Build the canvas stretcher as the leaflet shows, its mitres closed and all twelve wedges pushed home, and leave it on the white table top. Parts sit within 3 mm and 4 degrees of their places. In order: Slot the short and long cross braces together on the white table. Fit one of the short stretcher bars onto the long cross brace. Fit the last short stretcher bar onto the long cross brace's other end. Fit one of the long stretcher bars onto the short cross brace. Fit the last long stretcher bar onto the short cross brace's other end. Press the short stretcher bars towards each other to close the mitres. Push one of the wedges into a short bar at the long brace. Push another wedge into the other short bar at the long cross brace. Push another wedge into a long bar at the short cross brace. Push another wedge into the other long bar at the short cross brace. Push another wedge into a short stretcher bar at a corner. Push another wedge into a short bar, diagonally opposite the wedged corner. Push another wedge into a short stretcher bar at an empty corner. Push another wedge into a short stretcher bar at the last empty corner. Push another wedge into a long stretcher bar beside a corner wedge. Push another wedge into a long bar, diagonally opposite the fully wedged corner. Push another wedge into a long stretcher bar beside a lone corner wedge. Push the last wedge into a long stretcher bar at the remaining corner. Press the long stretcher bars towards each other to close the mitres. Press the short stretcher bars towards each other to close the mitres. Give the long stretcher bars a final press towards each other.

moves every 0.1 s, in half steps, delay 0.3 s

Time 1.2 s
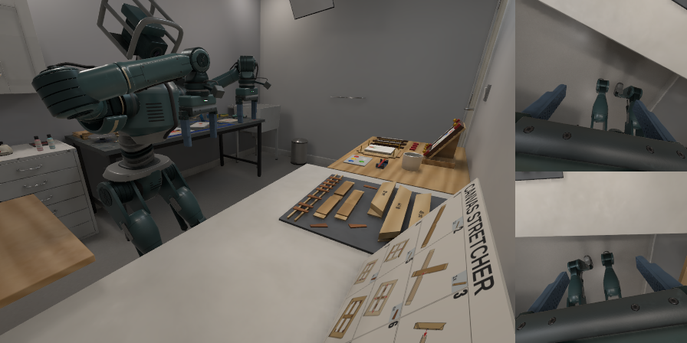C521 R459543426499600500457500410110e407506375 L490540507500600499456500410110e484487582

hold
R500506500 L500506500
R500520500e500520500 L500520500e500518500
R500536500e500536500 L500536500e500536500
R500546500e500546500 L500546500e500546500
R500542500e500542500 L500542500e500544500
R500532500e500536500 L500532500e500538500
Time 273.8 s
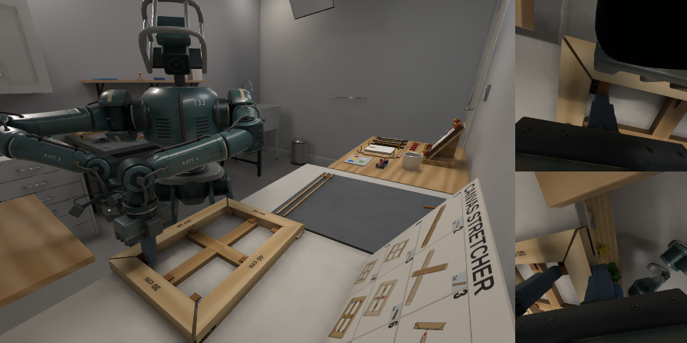C521 R420604380527594480424534556000e334530399 L436601367498600499560502580000e494535415

R509498495 L493500505
R509500495499502498500e507496495 L500498500503502501500
R506502498e507496495 L507492495500502500500
R502500499 L509478496
R495498504 L515466499
R490486508500500500500 L533458507500500500500
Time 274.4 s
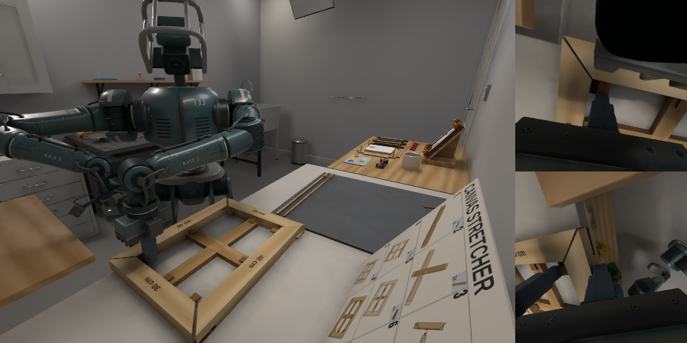C521 R421604380527594480424534556000e335529398 L437600366499600500560501580000e494534415

R490472508 L554460518e560470507
R500456506499498503500e491490505 L576468531e586470518
R515446505500494504530e512470493 L595478541e599478529
R541448506502484510500e548458473 L605484545e605486539
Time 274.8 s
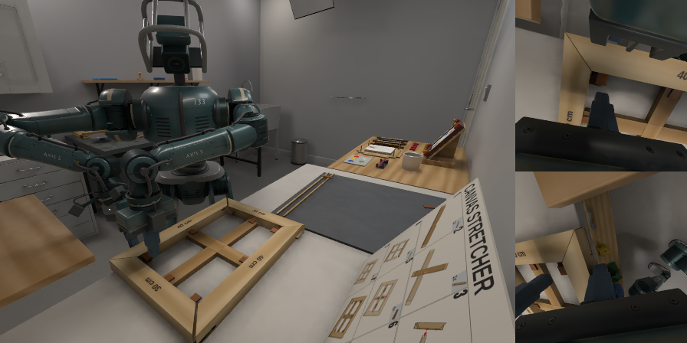C521 R419602381527594479425534556000e333528399 L442593367498600499561502580000e502530416

R567454502502476516500 L606484547e603490546
R588470505503470518500 L603490551e595490552
R598484505503466520500 L601494556
R603494506506462521500 L596498562
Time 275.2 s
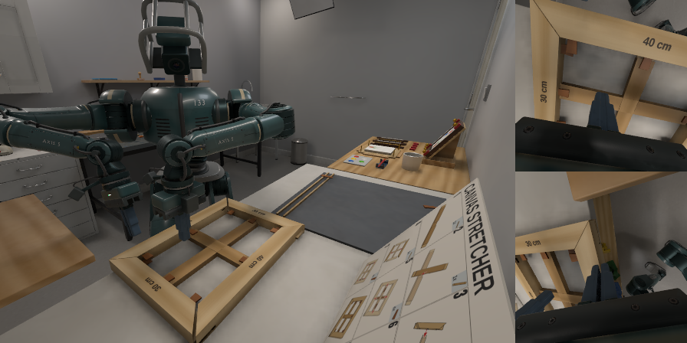C521 R425592382524595481419530550012e341521395 L461588376498600499560502580000e524526423

R607498506506462521500 L594500567
R605504507507462519500 L593504569
R603508506508462516500e630508498 L593504569e571498586
R596516504508464516500 L589502565e561498588
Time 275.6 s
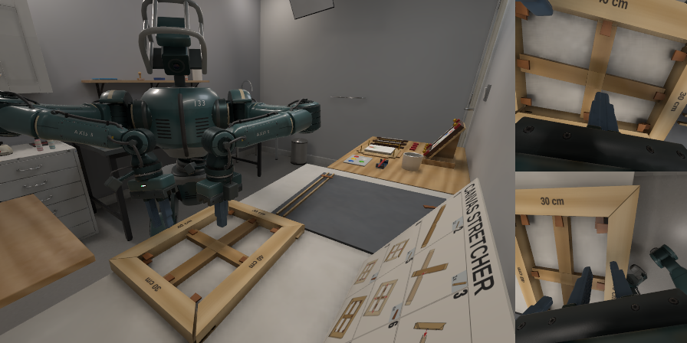C521 R445588383513599489406516529030e368519387 L481587387498600499561502580000e543525438

R589522504508466514500 L583500560502500499500e553496589
R568522504506474510500 L564502549
R543518501504484505500 L540502532
R519510499501492502500 L518500514
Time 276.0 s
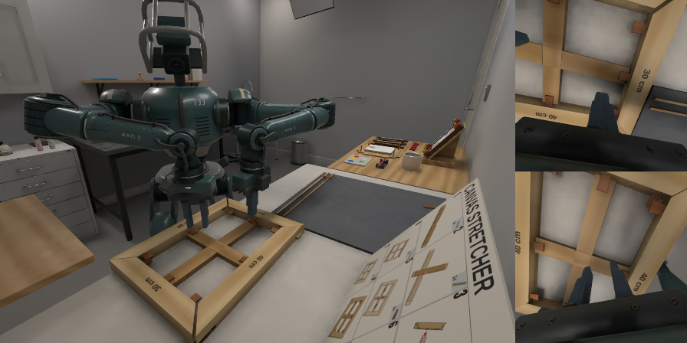C521 R466591384502600498400502503030e394522389 L500588401498600499561502580000e556525457

R506504500
hold
hold
B500501503
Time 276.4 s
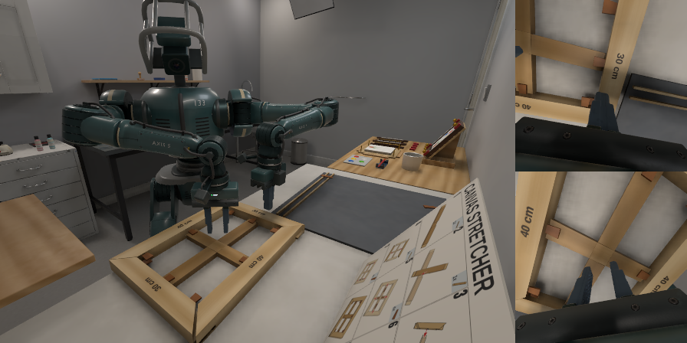C521 R474594385498600501400498492030e402525391 L508588407499600499561501580000e559526463

B499505509
B497510520
B495515531
B493520542
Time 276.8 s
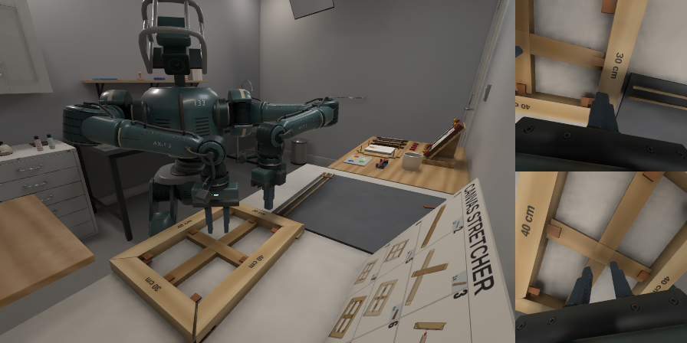C521 R475594385498600500400498491030e403524391 L509588408499600500560501580000e560526464

B492524550
B491528558
B489531566
B488533572
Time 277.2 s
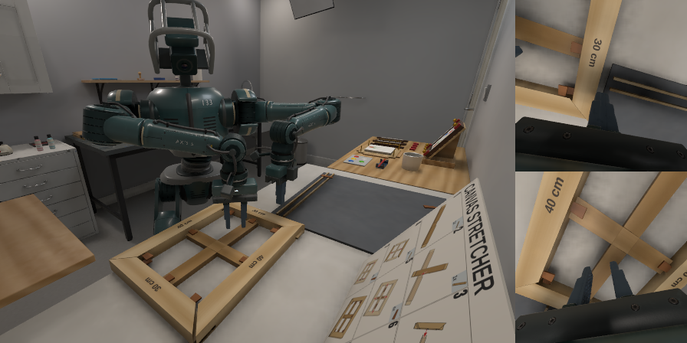C521 R491594393498600500402498482030e421524393 L522588420499600499552501585000e569526484

B487535576
B487537579
L500500500 B486538581
B486538581
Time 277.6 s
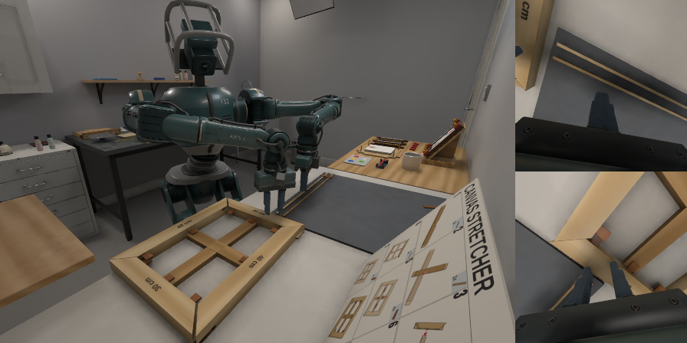C521 R519594415498600500407498464030e452524402 L545588447499600499535501594000e579526520

B486537579
B487536576
B488534571
B489531566
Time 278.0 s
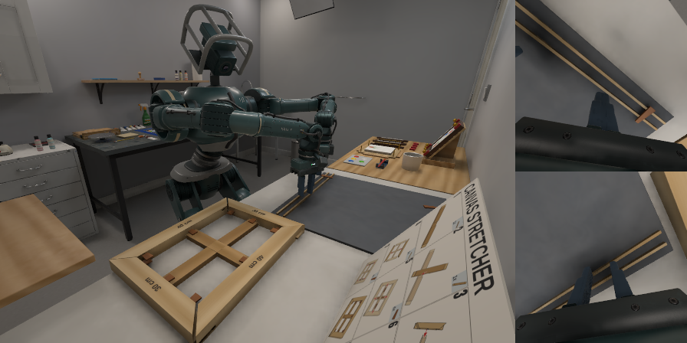C521 R548594448498600499418498443030e486524420 L565588485499600499512501599000e581526565

B491527559
B492523550
B494519541
B495515531
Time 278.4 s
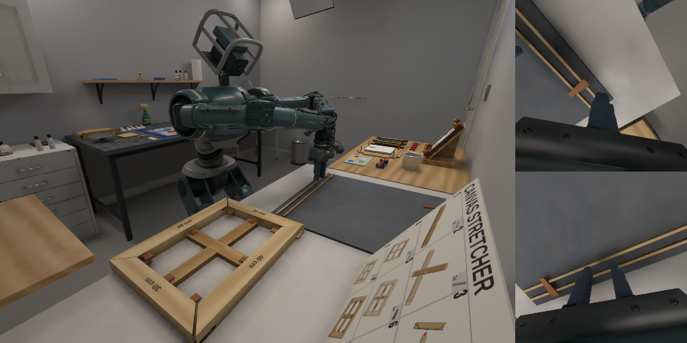C521 R565594482498600499431498428030e510524440 L575588522499600499492501600000e575526601

B497510521
B499505510
hold
hold
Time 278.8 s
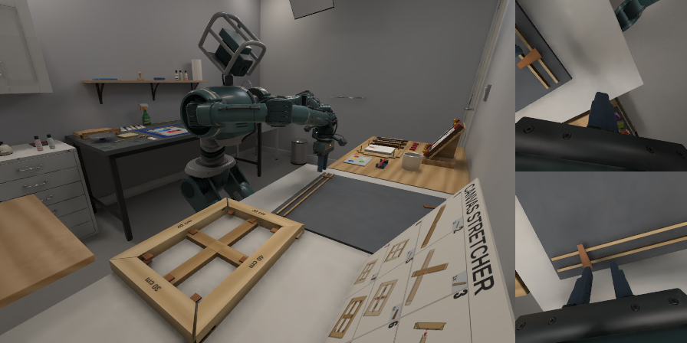C521 R572594502499600498439498420030e520524452 L577588542500600498481501598000e569526618

hold
hold
R501500502 L502500516
R504500505 L503500535
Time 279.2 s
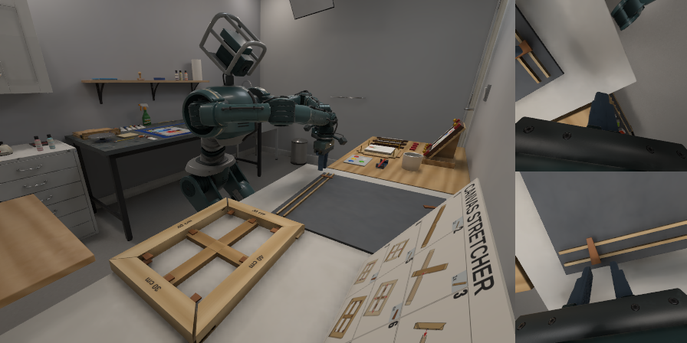C521 R573594503499600499440498420030e520524452 L578588544500600499480501598000e569526619

R505502509500498500500 L504500556
R507506512 L506500562
R504514511500498500500 L504500550
R503520507500498500500 L503500529
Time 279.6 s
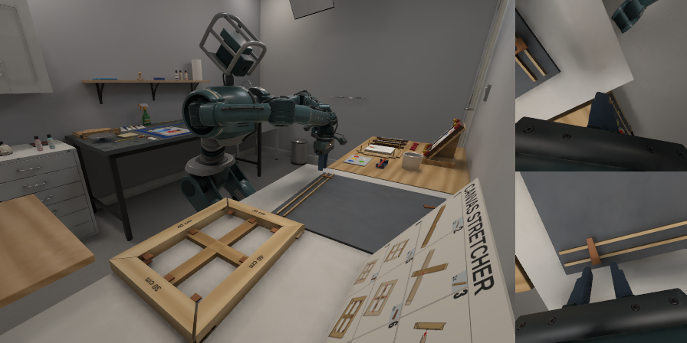C521 R573594504499600499440498420030e521525453 L578588548500600499480501598000e566526625

R503522501 L501500513
R500518500
R500510500 L500500500
hold
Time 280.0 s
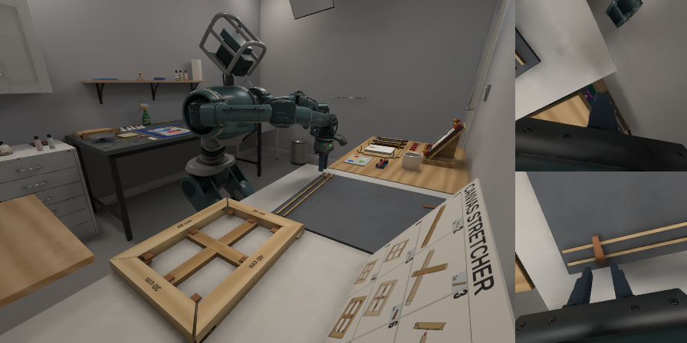C521 R574597506499600499442498419030e522527455 L579588557500600499480501598000e561527631

hold
hold
hold
hold
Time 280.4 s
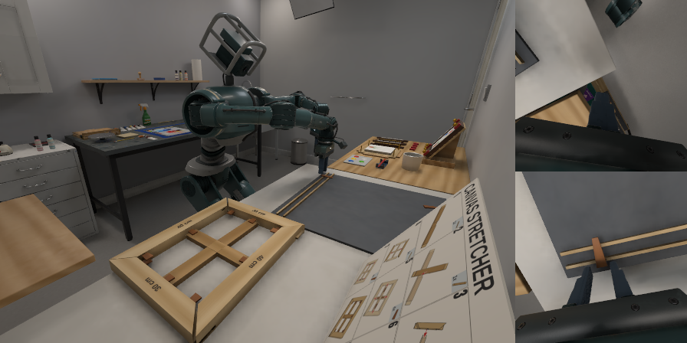C521 R574599506499600499442498419030e522528455 L579588557500600499480501598000e562527631

R497500499
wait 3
R502506499
R502514499
R502520499
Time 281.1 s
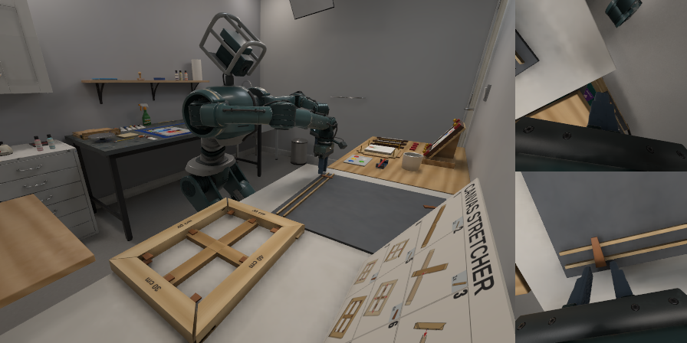C521 R574599505499600499442498419030e522528455 L579588557500600499480501598000e562527631

R500520500
R500514500
R500508500
hold
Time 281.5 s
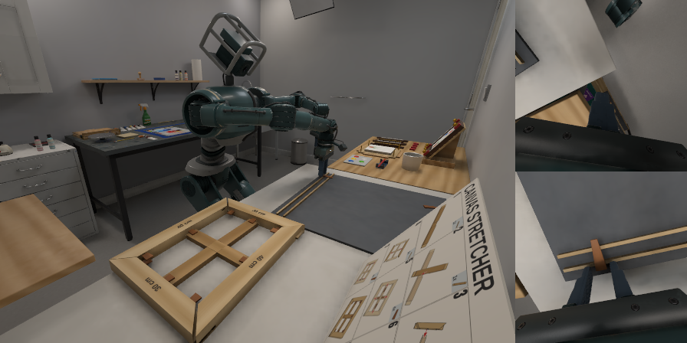C521 R574602505499600499442498419030e522530456 L579588557500600499480501598000e562527631

hold
R500504500500500500470
hold
hold
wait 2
